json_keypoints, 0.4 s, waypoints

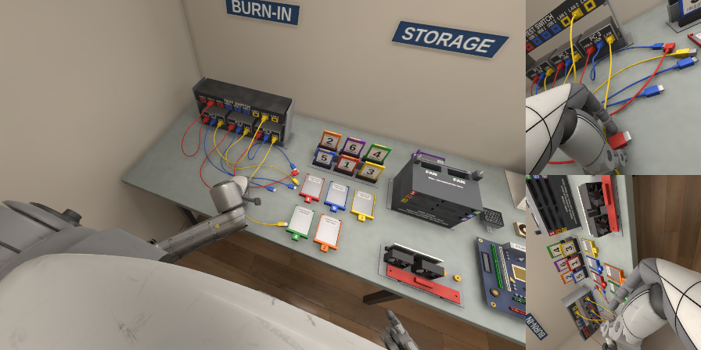R 229 -224 199, 62 71 32, 49 -4 -87, 9, tips 16 33 135, 16 68 135, 7 47 80, -11 44 71. L 474 240 12, 3 -8 -100, -95 -32 0, 15, tips 15 -28 134, 16 -72 135, 7 -47 80, -11 -43 71. Base. Head 22 55. Camera 117 27 747, 53 22 -82, 38 -93 0
{"right": {"points": [154.6, -309.9, 161.3, 222.5, -223.6, 211.7, 236.4, -224.7, 186.7], "thumb": [15.6, 32.6, 134.5], "index": [16.4, 68.2, 135.3], "middle": [7.2, 46.7, 80.1], "ring": [-10.7, 43.8, 70.9]}, "left": {"points": [470.5, 249.9, 131.3, 457.7, 234.6, 11.7, 491.0, 245.8, 11.8], "thumb": [14.9, -28.3, 133.8], "index": [16.5, -72.3, 135.2], "middle": [6.9, -46.9, 80.3], "ring": [-11.1, -43.2, 70.9]}, "base": [0.0, 0.0, 0.000], "head": [0.385, 0.959]}

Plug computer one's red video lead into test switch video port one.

{"right": {"points": [154.6, -310.1, 161.3, 222.3, -223.7, 212.0, 236.6, -224.9, 186.3], "thumb": [15.4, 32.4, 133.9], "index": [16.4, 68.0, 135.3], "middle": [7.1, 46.9, 79.3], "ring": [-10.7, 43.9, 70.6]}, "left": {"points": [470.6, 250.2, 131.1, 460.9, 235.8, 11.5, 488.0, 245.0, 11.6], "thumb": [15.9, -32.3, 133.8], "index": [16.5, -68.2, 135.2], "middle": [6.7, -46.8, 80.2], "ring": [-11.1, -43.2, 71.0]}, "base": [-0.2, 0.0, 0.001]}
